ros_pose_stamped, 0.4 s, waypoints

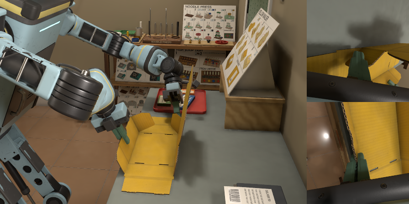R 395 -54 48, 41 19 -89, 91 0 42, 2. L 554 154 44, 16 -65 -74, -12 -76 64, 0. Base. Camera 608 -1147 610, -10 93 -36, 99 11 1
right_pose: {position: {x: 0.3949, y: -0.0545, z: 0.0484}, orientation: {x: 0.671, y: 0.703, z: 0.217, w: 0.087}}
right_gripper: {position: 0.0025}
left_pose: {position: {x: 0.5541, y: 0.1544, z: 0.0443}, orientation: {x: 0.933, y: -0.028, z: 0.098, w: 0.345}}
left_gripper: {position: 0.0000}
base: {forward: 0.0000, left: 0.0000, turn_left: 0.000}

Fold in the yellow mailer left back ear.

right_pose: {position: {x: 0.3948, y: -0.0537, z: 0.0470}, orientation: {x: 0.671, y: 0.705, z: 0.214, w: 0.082}}
right_gripper: {position: 0.0000}
left_pose: {position: {x: 0.5368, y: 0.0986, z: 0.0545}, orientation: {x: 0.929, y: -0.028, z: 0.096, w: 0.356}}
left_gripper: {position: 0.0003}
